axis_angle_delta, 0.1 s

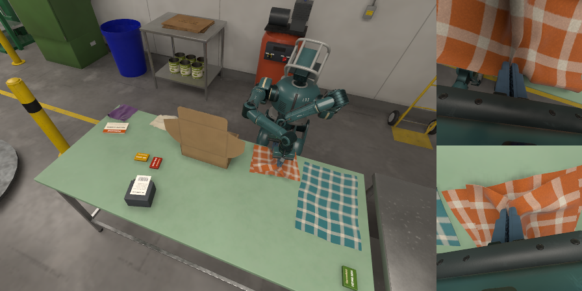R 530 10 884, 1 0 -100, 20 -98 0, 3. L 383 -39 837, 20 3 -98, 13 -99 0, 3. Base. Camera 1365 -72 1857, -64 -22 -74, -35 94 2

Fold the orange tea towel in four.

right position: -0.6 0.2 -1.7; rotation: -0.03 0.99 0.16 0.2; gripper: 0.5
left position: 0.0 0.0 0.0; gripper: 0.6
base: 0.0 0.0 0.0
